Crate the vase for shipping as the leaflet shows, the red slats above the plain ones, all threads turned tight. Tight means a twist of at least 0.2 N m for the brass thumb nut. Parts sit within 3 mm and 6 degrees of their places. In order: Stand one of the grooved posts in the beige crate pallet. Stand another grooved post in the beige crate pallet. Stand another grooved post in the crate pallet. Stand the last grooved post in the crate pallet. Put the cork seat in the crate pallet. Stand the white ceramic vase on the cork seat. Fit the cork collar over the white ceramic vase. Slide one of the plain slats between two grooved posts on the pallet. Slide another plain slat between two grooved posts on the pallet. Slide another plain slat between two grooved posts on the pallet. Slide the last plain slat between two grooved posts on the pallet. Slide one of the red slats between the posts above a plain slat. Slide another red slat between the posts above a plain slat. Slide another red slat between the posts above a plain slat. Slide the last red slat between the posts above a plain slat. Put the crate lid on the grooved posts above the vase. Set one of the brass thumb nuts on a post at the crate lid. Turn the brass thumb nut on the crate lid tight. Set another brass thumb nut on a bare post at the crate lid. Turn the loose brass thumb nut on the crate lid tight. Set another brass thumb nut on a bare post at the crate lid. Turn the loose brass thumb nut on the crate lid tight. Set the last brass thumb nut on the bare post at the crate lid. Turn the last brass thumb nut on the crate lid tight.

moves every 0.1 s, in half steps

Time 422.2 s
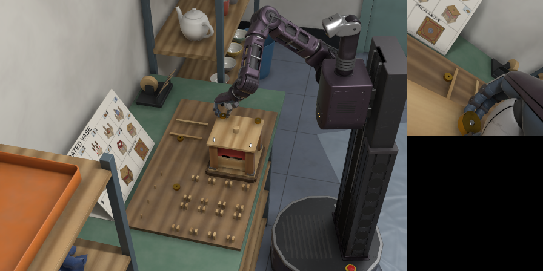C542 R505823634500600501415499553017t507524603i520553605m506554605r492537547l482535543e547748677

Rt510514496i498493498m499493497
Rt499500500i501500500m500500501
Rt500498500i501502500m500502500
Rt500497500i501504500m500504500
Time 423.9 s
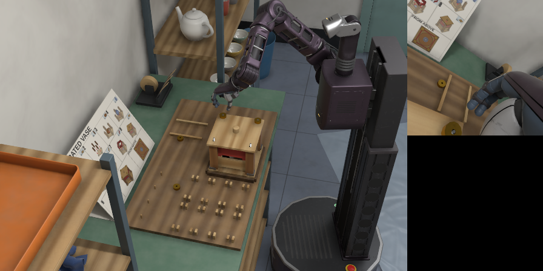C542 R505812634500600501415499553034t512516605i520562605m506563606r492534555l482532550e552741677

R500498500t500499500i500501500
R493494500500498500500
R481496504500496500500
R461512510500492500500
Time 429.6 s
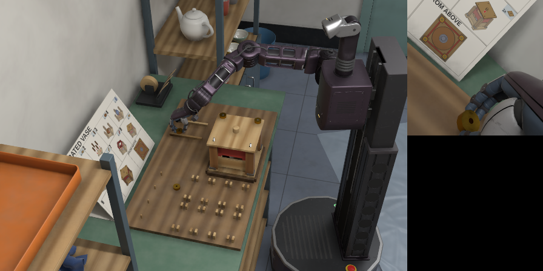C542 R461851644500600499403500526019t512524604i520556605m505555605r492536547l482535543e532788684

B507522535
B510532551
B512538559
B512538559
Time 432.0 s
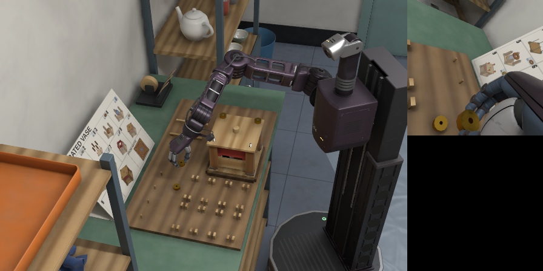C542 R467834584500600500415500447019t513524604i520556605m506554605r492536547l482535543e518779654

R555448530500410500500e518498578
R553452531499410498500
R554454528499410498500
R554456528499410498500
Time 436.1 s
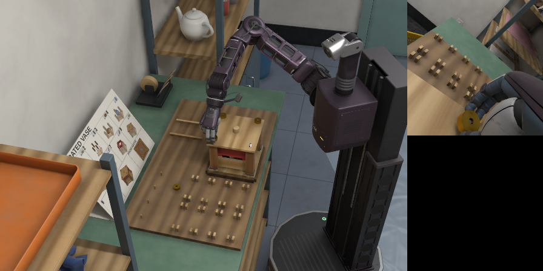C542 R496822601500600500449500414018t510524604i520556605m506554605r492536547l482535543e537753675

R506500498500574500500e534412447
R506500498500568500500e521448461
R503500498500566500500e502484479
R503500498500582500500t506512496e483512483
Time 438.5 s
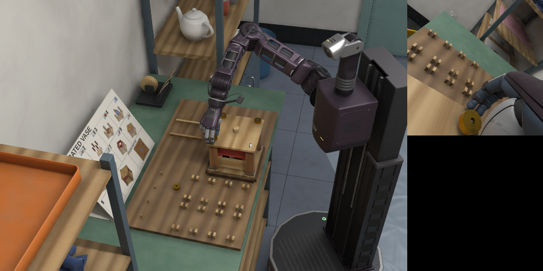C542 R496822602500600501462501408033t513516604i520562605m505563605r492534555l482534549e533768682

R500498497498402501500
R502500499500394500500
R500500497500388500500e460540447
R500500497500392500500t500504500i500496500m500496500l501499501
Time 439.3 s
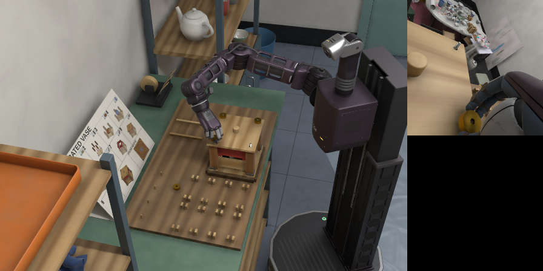C542 R496822601500600499562500422023t513522604i520557605m505558605r492533555l482533549e522780668

Rt500503500i500496500m500496500l500500501
Rt500501500i499500500m500499500r500501500
Rt500505499i499498500m500497499r500501499l500500499
Rt501511497i499495499m500495498r500500498l500500498
Rt501512496i499494498m500494497r500500497
R502500499l500500498
Rt500510497m499494498r500500498l501500498
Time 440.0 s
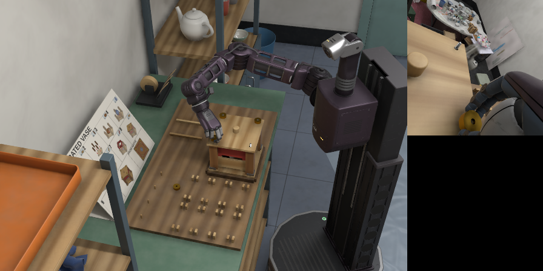C542 R496823602500600500562500422019t513524604i520556605m505557605r492534552l482533547e522780668

R502500499t500507499i500495499r500500498
Rr500500498l500500498
Rm500495499r500500498
Rt500508498r500500498l500500498
R500500497500520500500
R500500497501564502500t500510497i499495499m500494498r500501498l500501498e523484547
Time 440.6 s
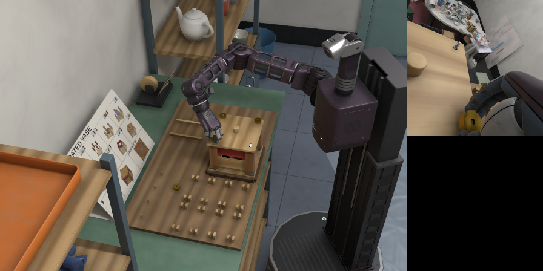C542 R496823601500600500558500419020t513524604i520555605m505556605r492533549l482533545e522780669

R502500496501600502500t500512497i499494499m500493498
R503500498500614500500e545458564
R500500497497610500500r499501499l500501499
R500500497498600501500t501512496
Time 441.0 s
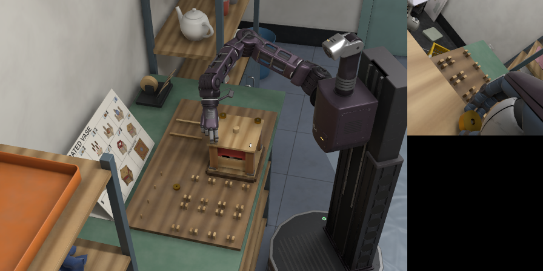C542 R496823601500600501487501401019t512524604i521555605m505556605r492535548l482535543e530771680

R500500497498592501500e530430498
R500500497499588498500e518444487
R500500497499586498500e501482487
R500500497500588500500e486504480
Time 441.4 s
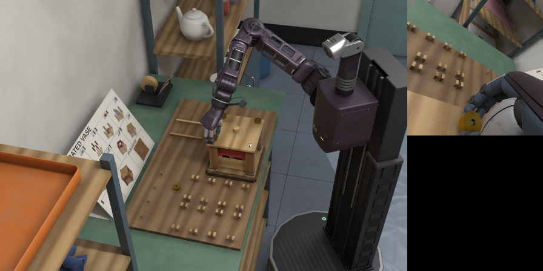C542 R497823601501600501431501427019t511524604i520555605m505556605r491535547l482535543e534762679

R500500497501600502500
R499500496501610502500t503513497r500501500
R499500496498616501500e487448402
R499500496498616501500e505424374
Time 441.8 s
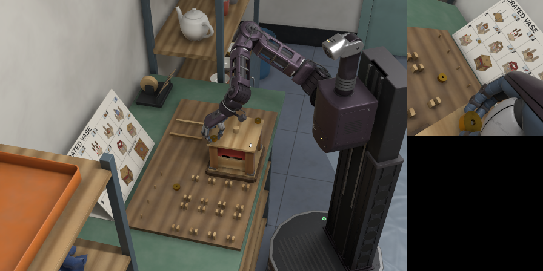C542 R496823601500600499400500504019t512523604i520554605m505556605r491536547l482535543e531752659

R500500497500616500500e524412353
R500500497503608500500t502509498i499497499m500496499e528434363
R499498498501574502500t500503500i500499500m500499500
R500500500500534500500t500498500i500501500m500501500e508492463
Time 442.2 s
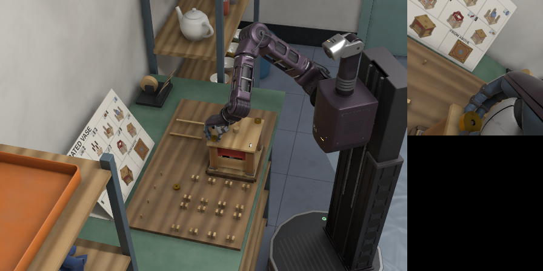C542 R496823601499600501420499559020t512523604i520555605m505557606r491536547l482535543e534744642

R500500500499504498500t500496500i500503500m500503500
R502500499500480500500t501495500i500507500m500505500
R503498498500442500500t501495500r500499504l500499501
R503500498499408498500t501497500r500499503l500498505e494516592
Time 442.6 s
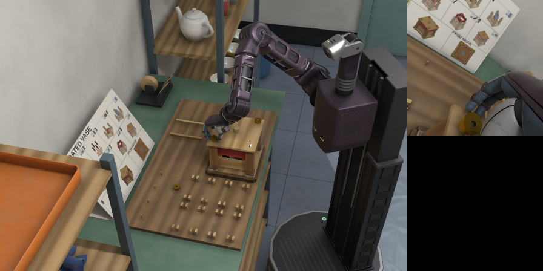C542 R496823601500600500412500547030t512518605i520561605m505561606r491535548l482535543e535743645

R504500499499392498500r500499506l500499503e484550626
R503500500500390500500r500499504e478584640
R503500500500390500500r500499504l501499504e487594631
R501500502500392500500r500500502
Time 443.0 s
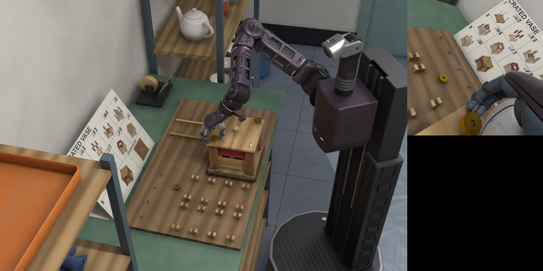C542 R496823601501600501404501472033t513517605i520562605m505562606r492534554l482533547e532757670

R502498499498396501500
R502498499497402500500
R500498500497408500500e502534530
R499500498499410498500
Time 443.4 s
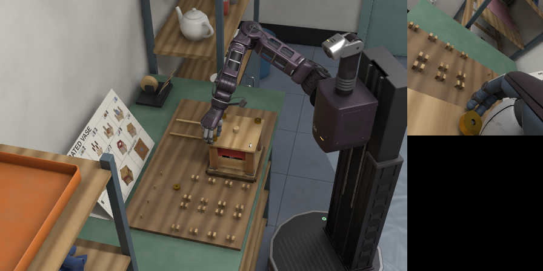C542 R496823601500600501445501416033t513516605i520562605m505562606r492534555l482532550e533766681

R499500498500410500500
R499500498500402500500
R500500500499392498500
R502500499499388498500e460538443
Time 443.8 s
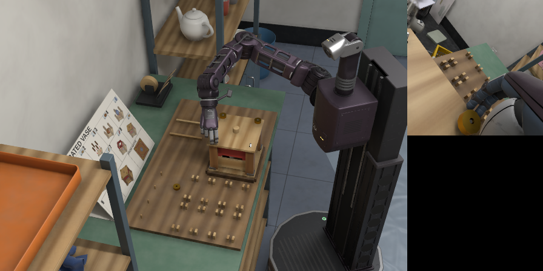C542 R496823601500600501511501401033t513516605i520562605m505562606r492534555l482532550e527777678

R502500496498398501500t500509500i499495500m500494500
R502498496498430501500t500511500
R503498498500462500500t500505500i500495500m500494500e487498468
R503498500503484500500t500499500i500495500m500494500
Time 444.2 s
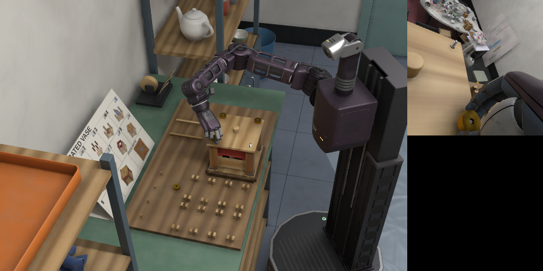C542 R496823601500600499560499420022t513523605i520557606m505556606r492534555l482532550e522780668

Rt500502499i500499500m500498499
Rt501508498i499497499m500497498
R502500499500500500500t501514496i499495498m500495497r500500497l500500498
Rt501516496i499493498m500493497l501500498
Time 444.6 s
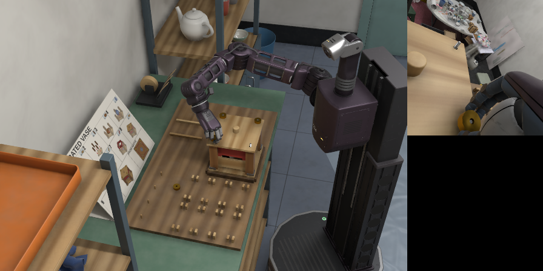C542 R496823601500600500562500422020t513524604i520557605m505555605r492534554l482532549e522779667

R503498498500502500500t501514496l501500498
R504498499501534502500r500500498l501501498
R504498499500578503500r500500498e531480561
R506498501498606501500r500500498l500500498
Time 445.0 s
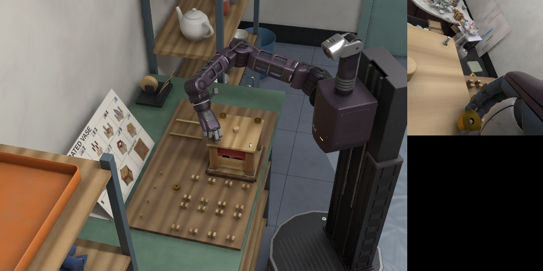C542 R496823601500600501540501408019t512524604i520556605m505555605r492534551l483533547e524778673

R504498499498614501500
R505498497498606501500t503513496r500500498l500500498e541444537
R505498497497598500500
R505498497497590500500
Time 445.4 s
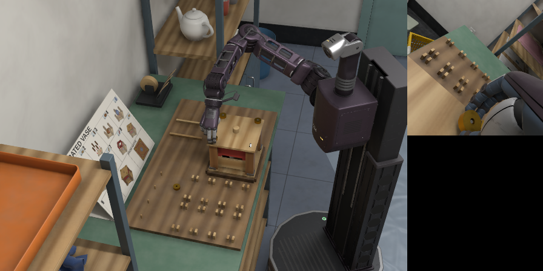C542 R496823601500600500466500406019t511524604i520556605m505555605r492534549l482533544e532767681

R505498497500586500500t504514496r500501498l500501499e515454487
R505498497501584502500e498486487
R502498496501588502500e484502477
R502498496498600501500
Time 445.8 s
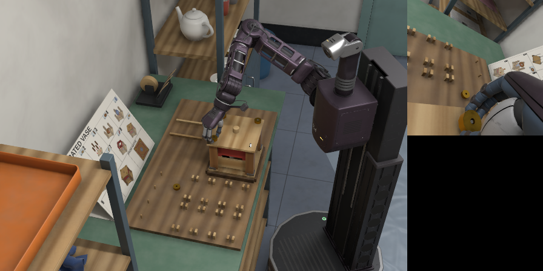C542 R496823601501600500418501442019t511524604i520556605m505555605r492535548l482534543e533762678

R504498495500610500500e482462422
R503498493501614502500e489440393
R501498494503616500500e507420368
R502498496503616500500t505514496r500501499l500501499e526416352
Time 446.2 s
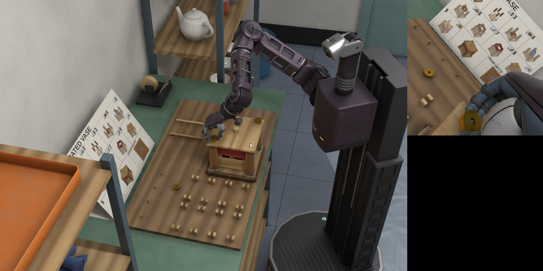C542 R496823601501600499402501518019t511524604i520556605m505555605r492535548l482534543e531751658

R500496497502602503500t503508498i499496499m500496499l500501500e528440370
R499496496502566503500t500501500i500499500m500499500r500499500l500500501
R500498497501528502500t499498500i500502500m500502500r500499501l500499501
R502498499500500500500t500496500i500504500m500503500
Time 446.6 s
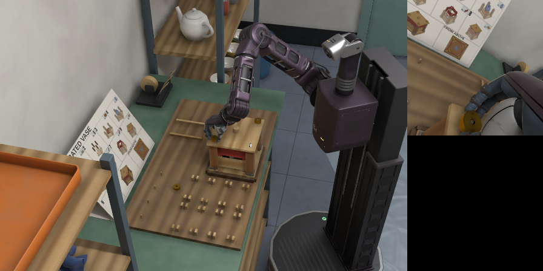C542 R496823601500600499422500563022t510523604i520557605m505557606r492535548l482534544e534744641

R502498499502472499500t501494500i500506500m500505500r500500501e506494515
R502498499503434500500t502495500i500504500m500505500r500499502l500500501
R502500499500404500500r500499505l501499504e493522598
R504500499500392500500m500501500l501499504e479560634
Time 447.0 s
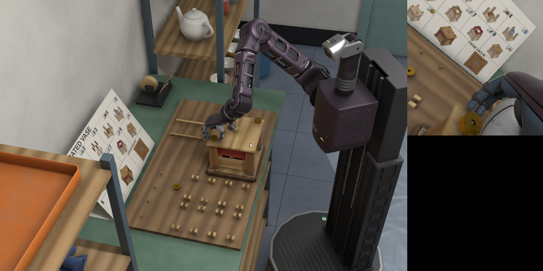C542 R497823600501600500401501517033t512517604i520562605m505563606r492533551l482533546e533748659

R503500500500390500500e478592643
R501498502498390501500r500500502l500500502e493590625
R500498500498392501500
R502498499498398501500r500500502
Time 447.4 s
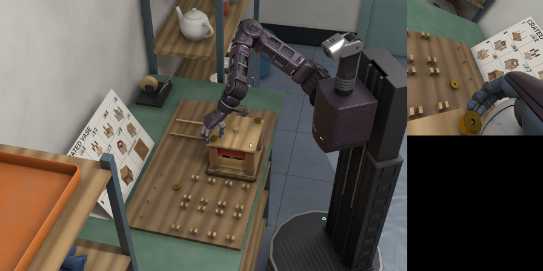C542 R497823601500600500413500451033t512517604i520562605m505562606r492533554l482533549e533760676

R502500499500404500500l500500501
R500500500500408500500e500536527
R497500500500410500500
R499498498500408500500
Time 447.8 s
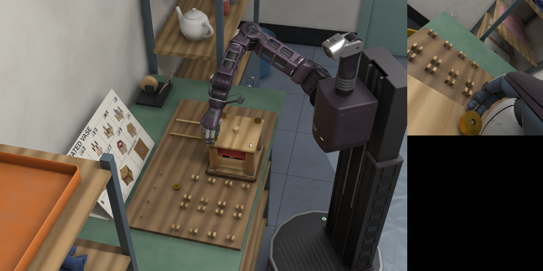C542 R496823601500600501462501408033t512517604i520562605m505562606r492533555l482533550e532768682

R500500500499398498500
R502500499499390498500e462548460
R500500497498388501500
R502498496498404501500t500510500i500489500m500494500
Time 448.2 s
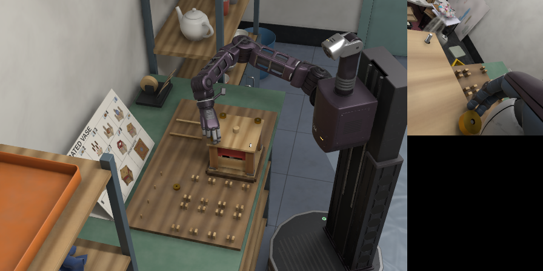C542 R496823601500600500535500406033t512517604i520562605m505562606r492533555l482533550e525778675

R503500498500438500500e477510453
R503500498503466500500t500504500i500494500m500494500
Rt500498500m500494500e497490485
R502500499t500504499i499495499m500498499
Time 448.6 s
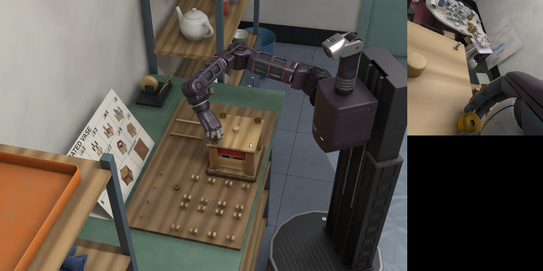C542 R496823601500600500562500422022t513521605i520555606m505556606r492533555l482533550e522779668

R502500499500500500500t501511497i499494498m500497498r500501498l500500499
Rt501512497i499494498r500500497l501500498
R502500499500506500500i499494498m500496498
R502498499500542500500t500510498r500500498l501500498
